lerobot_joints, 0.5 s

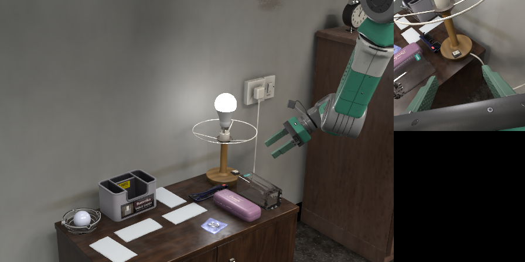R joints 4 18 46 67 38 -97 -108, 456 -112 521, 40 70 -59, 87 -49 1, 80. Torso joints 9. Base. Camera -751 1106 1269, 74 -56 -38, -60 -80 1
{"j1.pos": 3.7, "j2.pos": 17.5, "j3.pos": 45.9, "j4.pos": 67.0, "j5.pos": 38.5, "j6.pos": -96.6, "j7.pos": -108.4, "grip.pos": 73, "t1.pos": 9.4, "forward.pos": 0.0, "left.pos": 0.0, "turn_left.pos": 0.0}

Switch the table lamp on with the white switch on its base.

{"done": true}
